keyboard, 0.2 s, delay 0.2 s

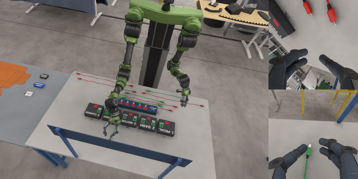R -96 1107 460, -34 64 -69, -94 -23 25, 26, tips 0 -22 145, 12 21 146, -12 21 147. L 530 1106 749, 0 72 -70, 68 51 52, 25, tips 0 22 146, 12 -20 146, -12 -20 146. Base. Camera 1203, 6 78 63, 100 -8 0

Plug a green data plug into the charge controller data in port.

R> f3
